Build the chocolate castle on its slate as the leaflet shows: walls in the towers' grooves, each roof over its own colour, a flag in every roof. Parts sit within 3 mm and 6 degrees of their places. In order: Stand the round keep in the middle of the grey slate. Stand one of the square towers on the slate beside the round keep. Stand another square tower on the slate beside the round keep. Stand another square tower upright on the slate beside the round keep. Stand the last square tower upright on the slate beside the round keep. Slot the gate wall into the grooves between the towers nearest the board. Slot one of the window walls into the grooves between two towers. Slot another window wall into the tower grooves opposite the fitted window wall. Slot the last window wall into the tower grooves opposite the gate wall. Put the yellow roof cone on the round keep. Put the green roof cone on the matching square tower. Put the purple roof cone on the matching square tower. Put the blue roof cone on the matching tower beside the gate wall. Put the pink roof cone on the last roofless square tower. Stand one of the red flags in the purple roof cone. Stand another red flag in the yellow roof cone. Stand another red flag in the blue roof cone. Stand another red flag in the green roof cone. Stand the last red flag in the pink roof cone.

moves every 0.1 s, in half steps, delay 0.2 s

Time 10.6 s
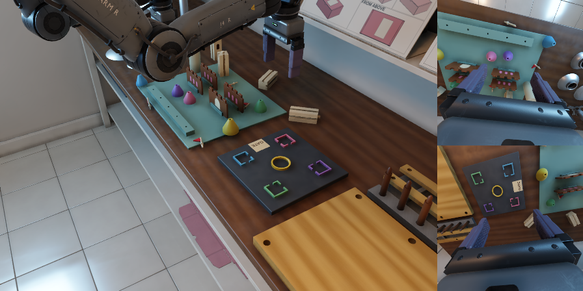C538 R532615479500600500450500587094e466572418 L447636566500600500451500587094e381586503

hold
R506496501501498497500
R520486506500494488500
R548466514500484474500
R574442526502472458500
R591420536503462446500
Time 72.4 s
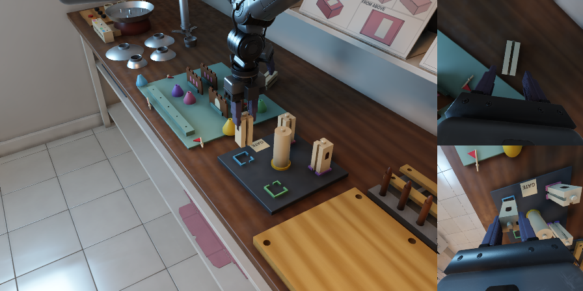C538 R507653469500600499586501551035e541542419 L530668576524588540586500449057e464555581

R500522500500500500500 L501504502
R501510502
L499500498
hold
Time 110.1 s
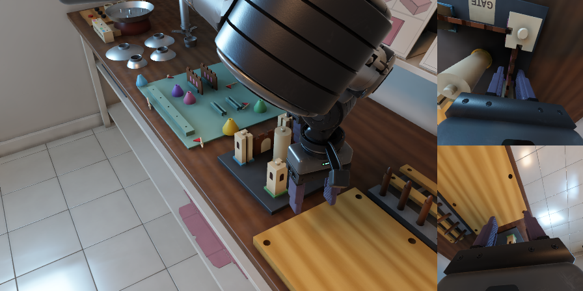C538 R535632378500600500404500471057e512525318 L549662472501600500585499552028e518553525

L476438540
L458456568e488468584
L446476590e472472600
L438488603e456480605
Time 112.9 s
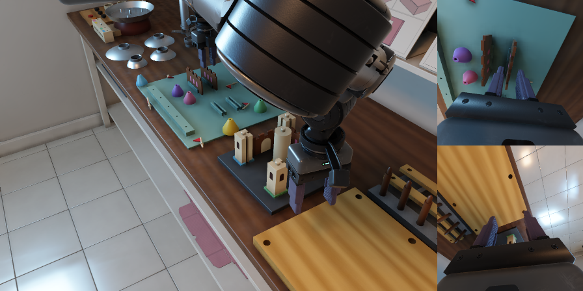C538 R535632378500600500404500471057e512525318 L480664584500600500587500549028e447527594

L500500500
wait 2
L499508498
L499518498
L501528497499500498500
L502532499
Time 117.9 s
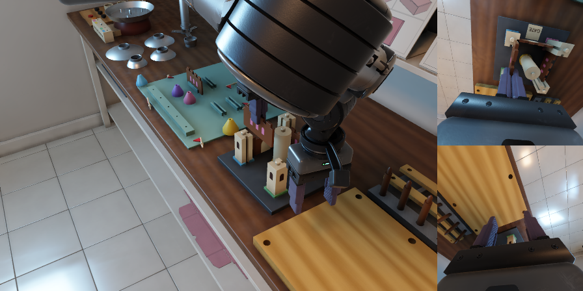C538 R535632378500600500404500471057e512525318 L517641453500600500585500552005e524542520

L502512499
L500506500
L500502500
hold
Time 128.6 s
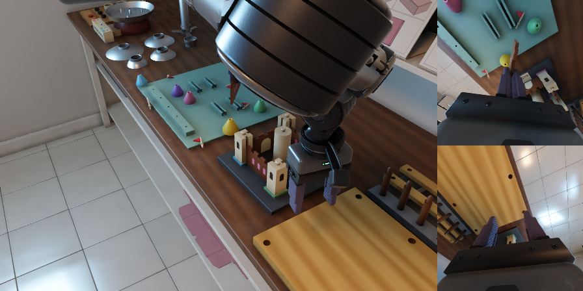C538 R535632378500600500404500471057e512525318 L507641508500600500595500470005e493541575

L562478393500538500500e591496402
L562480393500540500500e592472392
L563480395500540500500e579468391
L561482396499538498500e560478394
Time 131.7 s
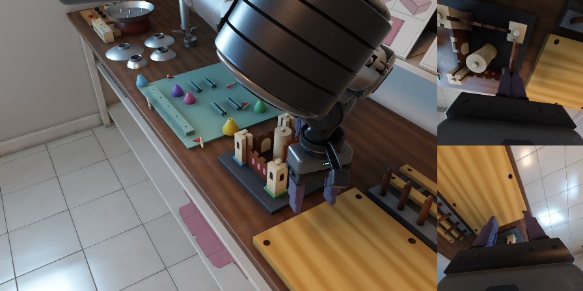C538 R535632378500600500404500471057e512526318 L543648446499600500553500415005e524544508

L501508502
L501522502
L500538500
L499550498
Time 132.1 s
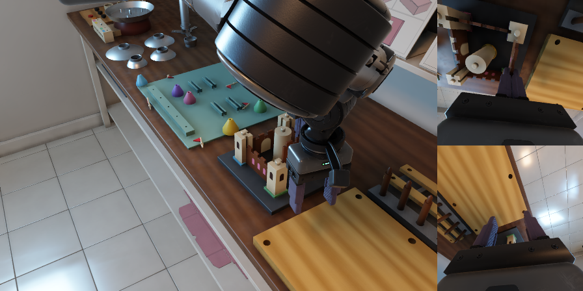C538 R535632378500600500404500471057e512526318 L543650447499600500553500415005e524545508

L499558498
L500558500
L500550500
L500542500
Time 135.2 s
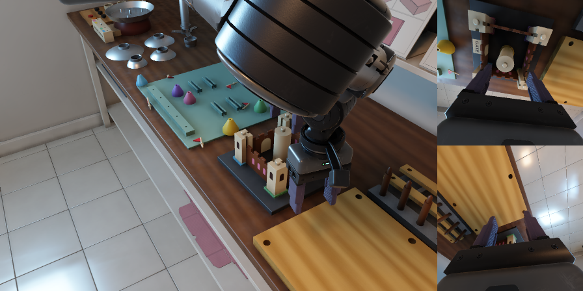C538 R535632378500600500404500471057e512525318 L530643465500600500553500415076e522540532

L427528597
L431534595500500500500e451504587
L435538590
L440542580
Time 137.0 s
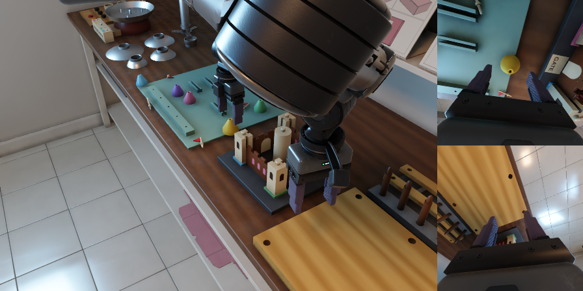C538 R535632378500600500404500471057e512525318 L499669507501600500553499415076e496551567

L500532500
L500546500e490530485
L500546500e482536488
L500538500e485530488
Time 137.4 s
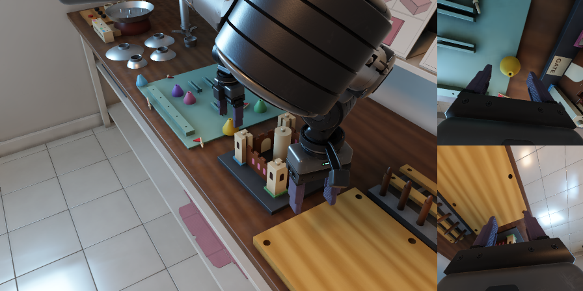C538 R535632378500600500404500471057e512525318 L499674507501600500553500415076e495555564

L501524502e493518490
L502512499500500500500e498508494
hold
L500502500
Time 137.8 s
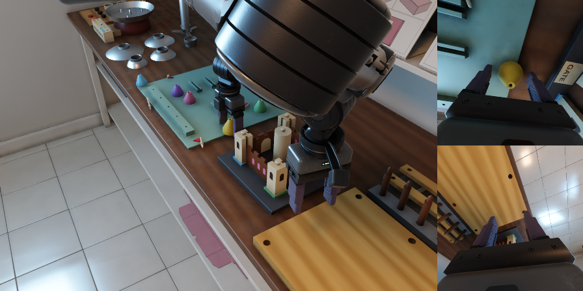C538 R535632378500600500404500471057e512525318 L499682507501600500553500415076e493559562

L500500500500500500470
hold
hold
hold
hold
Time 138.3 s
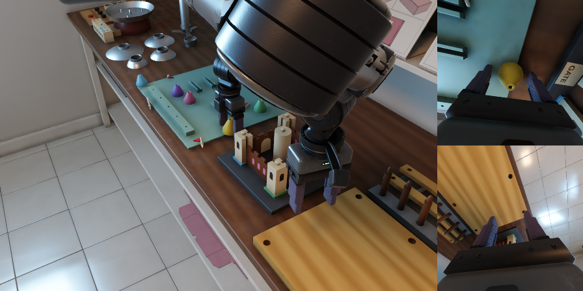C538 R535632378500600500404500471057e512525318 L499682507500600500553500415076e493559562

hold
hold
hold
L500500500500500500494
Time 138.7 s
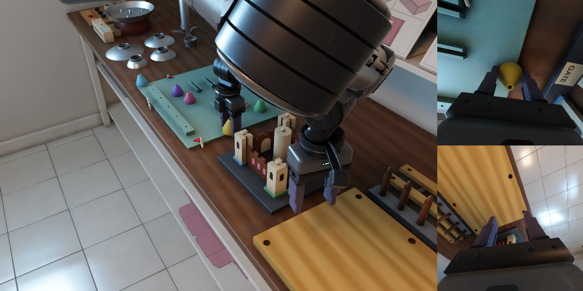C538 R535632378500600500404500471057e512525318 L499682507500600500553500415050e493559562

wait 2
L500490500
L502476499
L511456488
L520438472
L538426452
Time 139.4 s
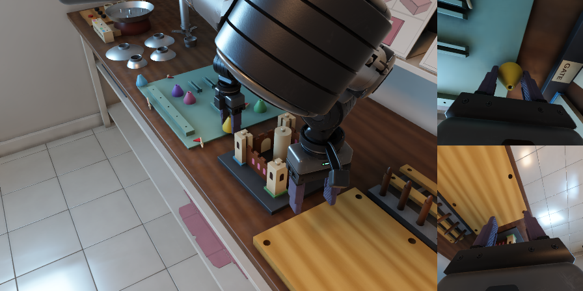C538 R535632378500600500404500471057e512525318 L500677506501600500553500415050e494557564

L550422434
L558424424e562480448
L560428420e564478437
L564432418e561480432
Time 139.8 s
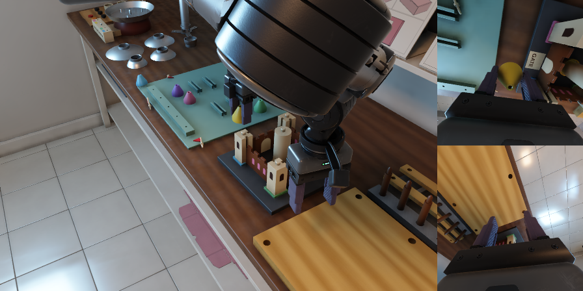C538 R535632378500600500404500471057e512525318 L510660493501600500553499415050e503552558

L564438418498500501500e554480429
L559448421
L556456428
L550470434
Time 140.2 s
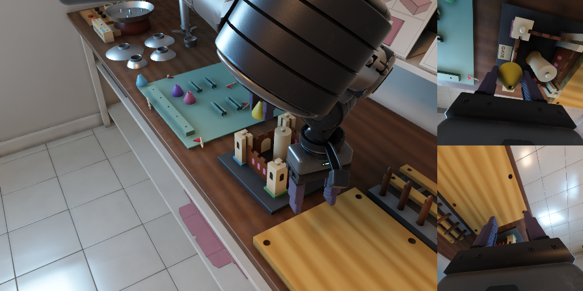C538 R535632378500600500404500472057e512525318 L523646475500600499553499415050e515548543

L544486443
L526508464
L513524484
L504524495
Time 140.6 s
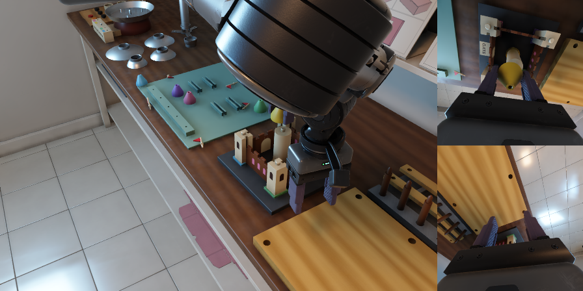C538 R535632378500600500404500471057e512525318 L533643463500600499553499415050e520547531

L501514497
L502506499
L501502502
hold
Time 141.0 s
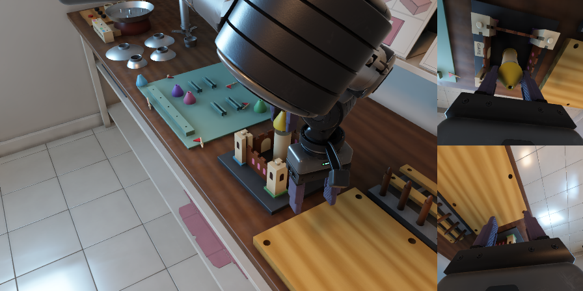C538 R535632378500600500404500471057e512525318 L533647462500600499553499415050e520549529

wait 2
L500502500
L500504500501500502500
L498506501
L498510501503502501500
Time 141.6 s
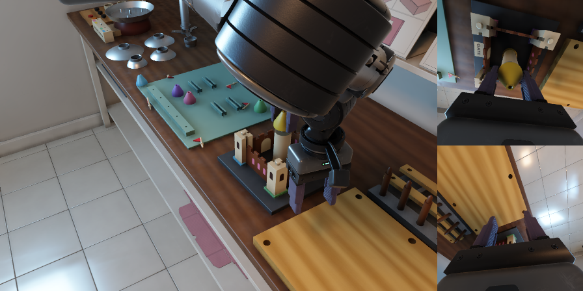C538 R535632378500600500404500471057e512525318 L533648463500600499553500415050e520549529

L498514501
L500516500
L500514500
L500508500
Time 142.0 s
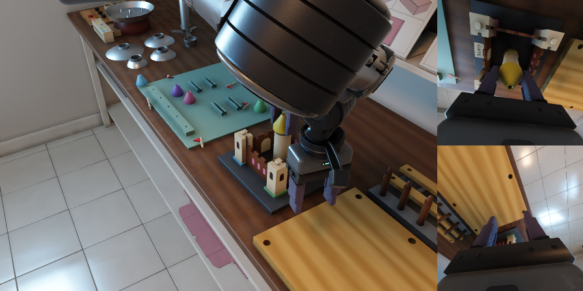C538 R535632378500600500404500471057e512525318 L533651463499600501552501415050e519550527

hold
L500502500
hold
hold
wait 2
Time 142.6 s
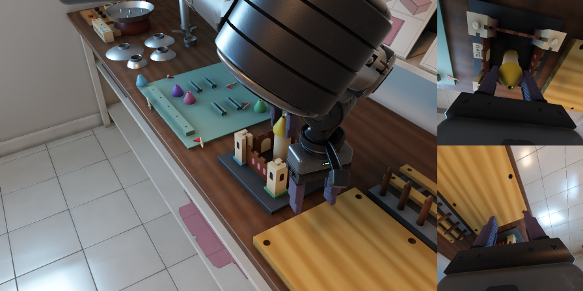C538 R535632378500600500404500471057e512525318 L533651463500600500552501415050e519551527

L498502501
hold
hold
L500504500500500500524
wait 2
L500502500
hold
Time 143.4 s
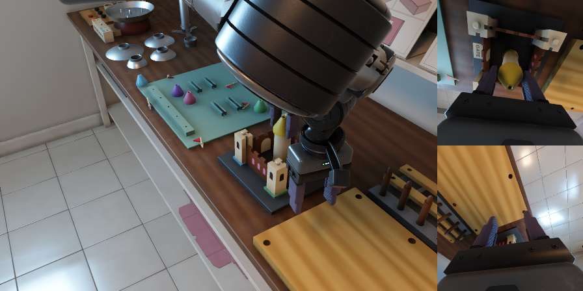C538 R535632378500600500404500471057e512525318 L533652463500600500552501415068e519551527

hold
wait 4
L500498500
hold
hold
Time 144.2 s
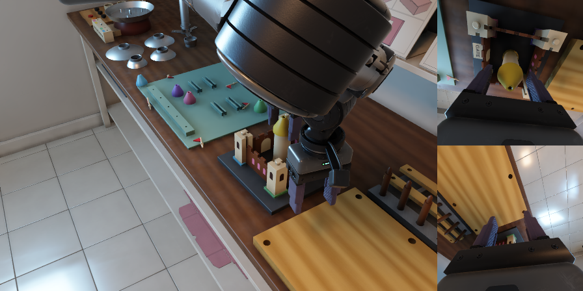C538 R535632378500600500404500471057e512525318 L533651463500600500552500415074e519551527

hold
L500490500
L500478500
L500458500
L499440506500500500494e517458511
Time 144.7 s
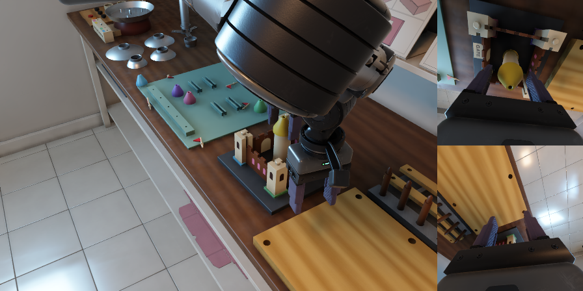C538 R535632378500600500404500471057e512525318 L533650463500600500552500415074e519550528

L499430527500502500500e521432529
L497438554500506500500e512428552
L489470586501512502500e490454576
L485504610501516502500e470476593
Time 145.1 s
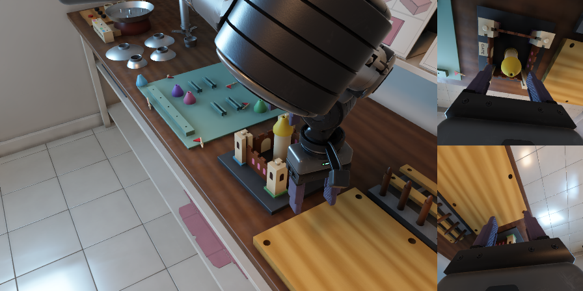C538 R535632378500600500404500471057e512525318 L533635469500600500550500414068e523537535

L484528618500518500500e455494599
L485540620500520500500e442508598
L485548617500522500500
L487552616500520500500
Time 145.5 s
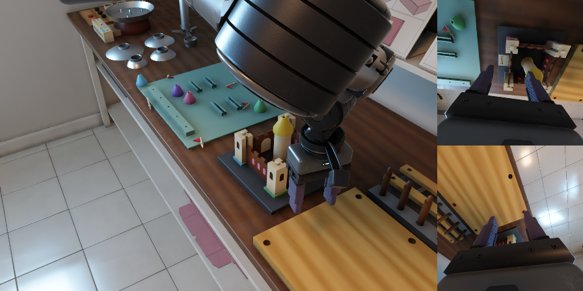C538 R535632378500600500404500471057e512525318 L529640493500600500538500408068e513535556

L488554613500520500500
L487558609500520500500
L490558598502518499500
L489556586502516499500
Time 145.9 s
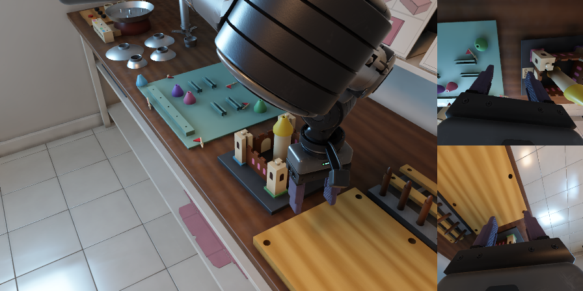C538 R535632378500600500404500471057e512525318 L527650515500600500525500403068e500536571

L493554569499512498500
L494550554499508498500e486512507
L496546534
L500538514500502500500
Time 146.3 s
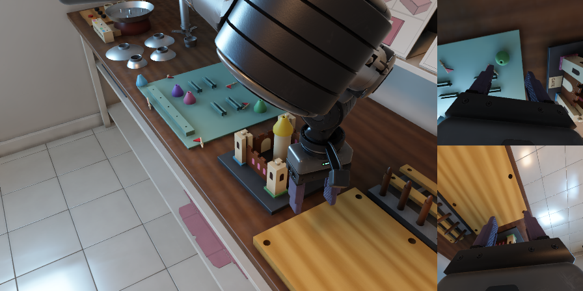C538 R535632378500600500404500471057e512525318 L524664534500600501514501401068e494539575

L499528506
L501516502
hold
hold
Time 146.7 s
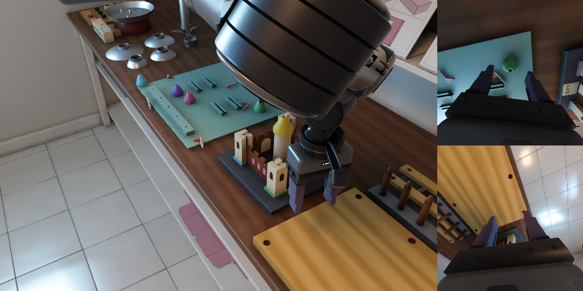C538 R535632378500600500404500472057e512525318 L524670537500600501513500401068e494542573

hold
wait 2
L499506498
L499516498
L499530498
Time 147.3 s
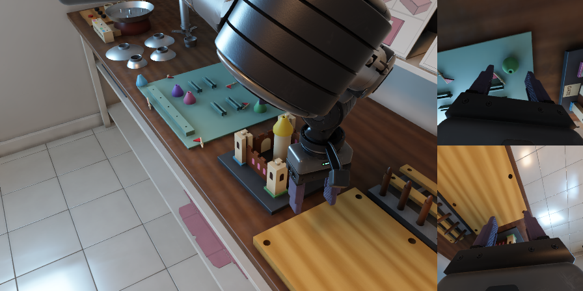C538 R535632378500600500404500471057e512525318 L524671536500600501513501401068e494543573

L501538497
L501538497
L500532500
L500522500
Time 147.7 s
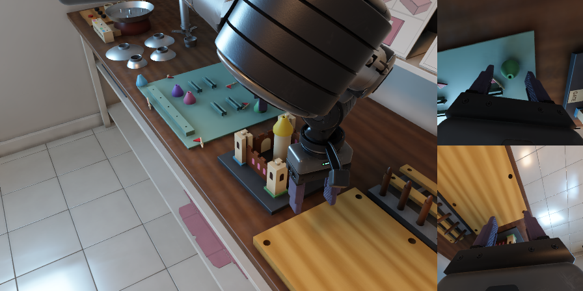C538 R535632378500600500404500471057e512526318 L524679536500600500513500401068e495548569

L501512502499500498500
hold
hold
L500500500500500500471
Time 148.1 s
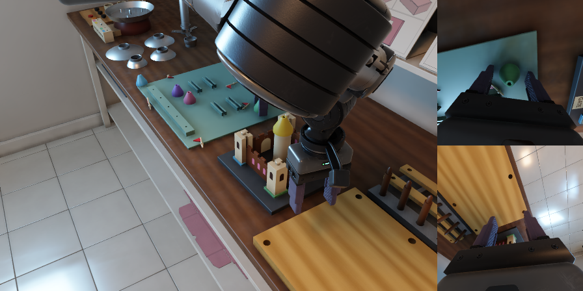C538 R535632378500600500404500471057e512525318 L524682536501600500513500401068e495550568

hold
hold
hold
hold
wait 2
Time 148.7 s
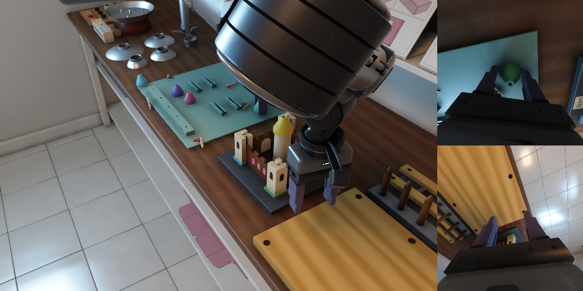C538 R535632378500600500404500471057e512525318 L524682536501600500513500401042e495550568

hold
L500490500500500500495
L499476496
L501456483
L501440461
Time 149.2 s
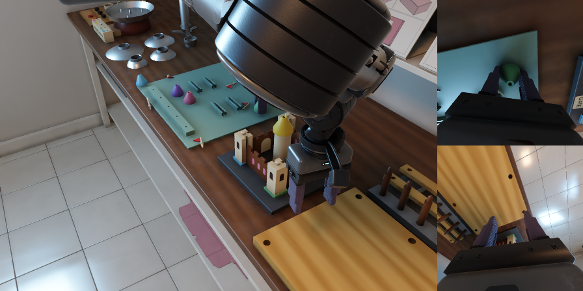C538 R535632378500600500404500471057e512525318 L524679536501600500513500401042e495548569

L502430434e521468499
L502426415
L503426402
L503428398499500503500
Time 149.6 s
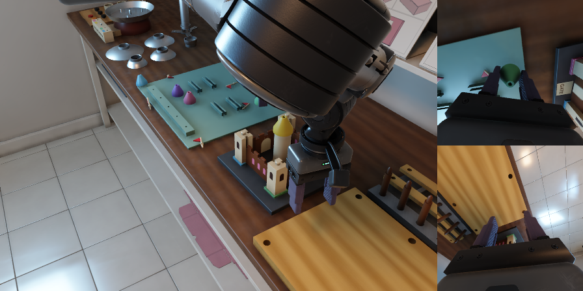C538 R535632378500600500404500471057e512525318 L525664523501600500513500401042e498542570

L503432395
L502434394e556488442
L501438392e558488431
L505440390e556490421
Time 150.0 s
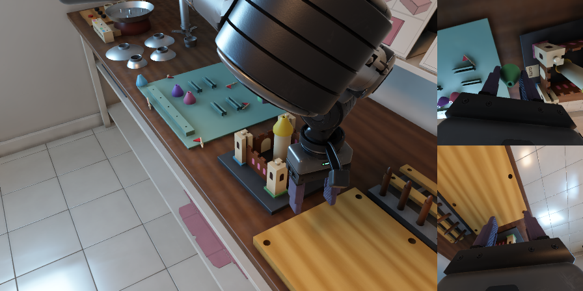C538 R535632378500600500404500471057e512525318 L525649500500600500513499401042e508539560

L502444386
L504448385
L503456384e551476391
L502464382e545470382
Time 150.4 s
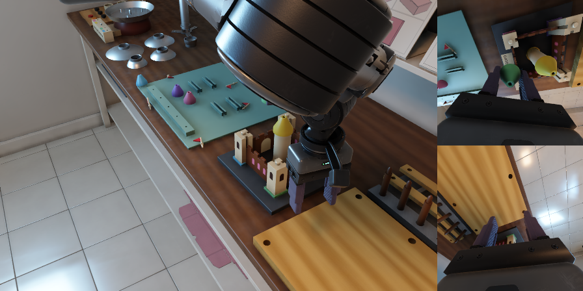C538 R535632378500600500404500471057e512525318 L526638478500600500513500401042e520538542

L503476384e525500388
L502490386500500500500
L502516403
L504540421
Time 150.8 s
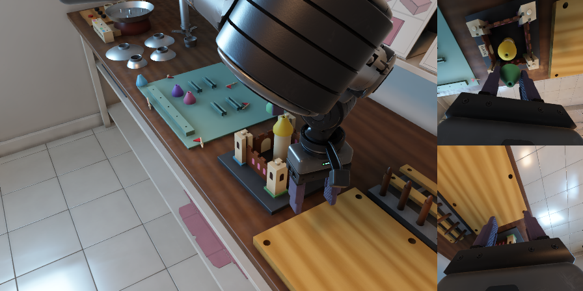C538 R535632378500600500404500471057e512525318 L527631452500600500513500401042e526536517

L502554451
L501558476
L502556492
L501550497
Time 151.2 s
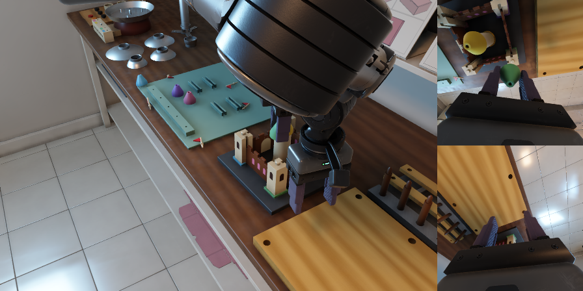C538 R535632378500600500404500471057e512525318 L527640437500600500513500401042e524543504

L500542500
L500534500
L501522502
L500514500
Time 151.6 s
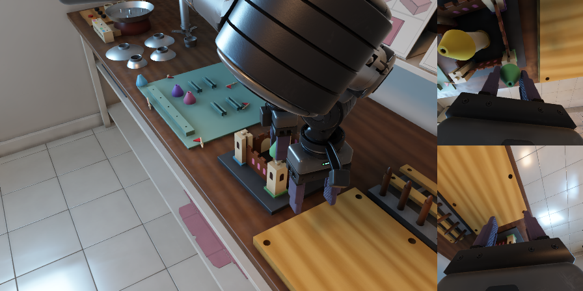C538 R535632378500600500404500471057e512525318 L527650437500600500513500401042e522548501

L500506500
hold
hold
hold
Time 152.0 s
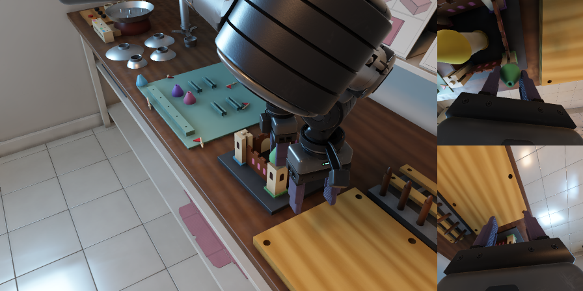C538 R535632378500600500404500471057e512525318 L527653437500600500513500401042e521549501

hold
L500500500
L500502500
L500506500
L500508500500502500500
L500512500
L500516500
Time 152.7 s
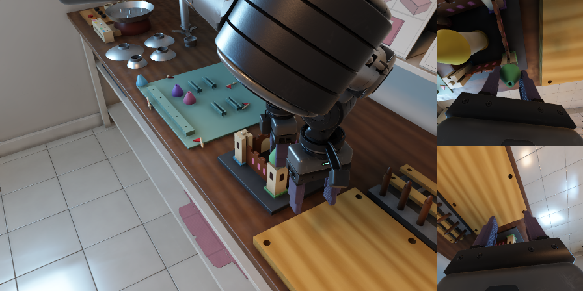C538 R535632378500600500404500471057e512525318 L527654437500600500512500401042e521549501

L498514501
L500510500
hold
hold
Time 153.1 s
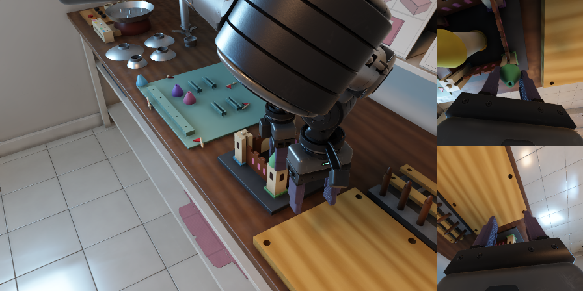C538 R535632378500600500404500471057e512525318 L527657437500600500512500401042e520551500

L500500500
hold
L500500500500500500524
hold
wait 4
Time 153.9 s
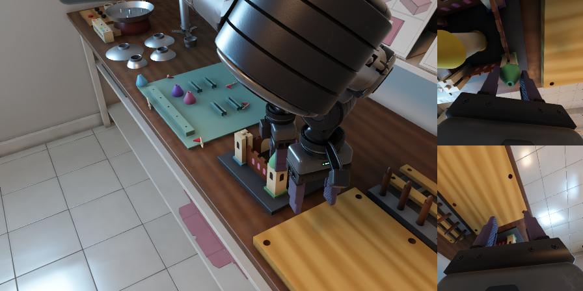C538 R535632378500600500404500471057e512525318 L527657437500600500512500401065e520551500

hold
hold
L500490500
L500478500
L501458502
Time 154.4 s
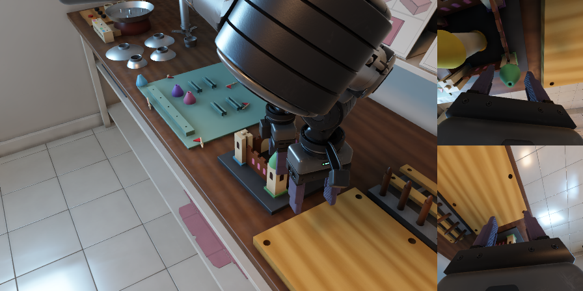C538 R535632378500600500404500471057e512525318 L527656437500600500512500401066e520550500

L497442507501500502503
L482440531
L465450563500502500500
L452470588500504500500e507478588
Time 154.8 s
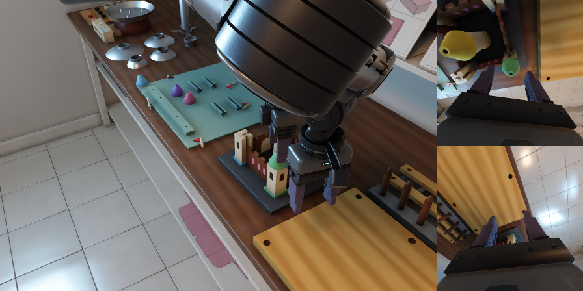C538 R535632377500600500404500471057e512525318 L525644441500600500512500401066e523545506

L444488601501504502503
L440502606501506502503
L441508610502506499500
L442512609502506499500
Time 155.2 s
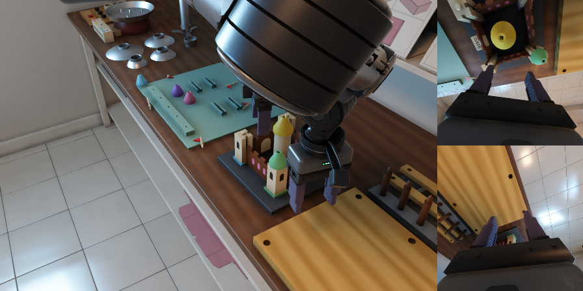C538 R535632378500600500404500471057e512525318 L514641460500600500509500400069e523542527

L443514606501506502500
L441516608501506502500e457494599
L441518608500506500500e448490600
L442522605500506500500e429498608
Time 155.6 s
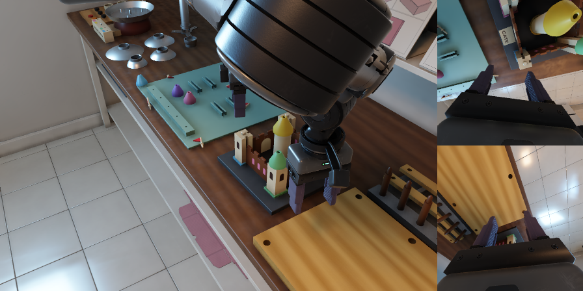C538 R535632378500600500404500471057e512525318 L501644484501600501504501400069e515541549

L443522604498506501500e396508618
L442524605500506500500e369510618
L441526608500506500500e356498608
L442528605500506500500e349488591
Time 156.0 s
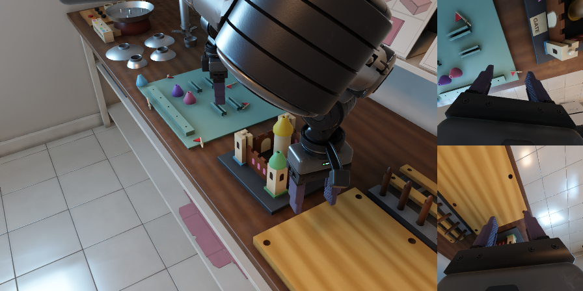C538 R535632378500600500404500471057e512525318 L488649508501600500500500400069e493542574

L444530605500506500500e353476572
L443532604500506500500e370464554
L447532599500506500500e389466534
L452534591500506500500e412472522
